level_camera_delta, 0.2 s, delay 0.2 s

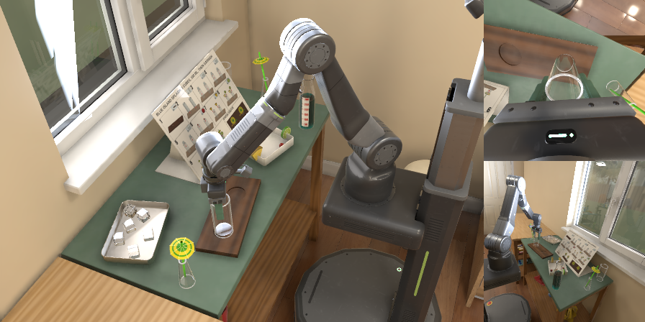R -130 1099 1017, 0 100 0, 2 0 -100, 58. Base. Camera 1220, -4 67 74, 100 6 0

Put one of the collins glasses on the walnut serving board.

R500500500500500500520 B500500500
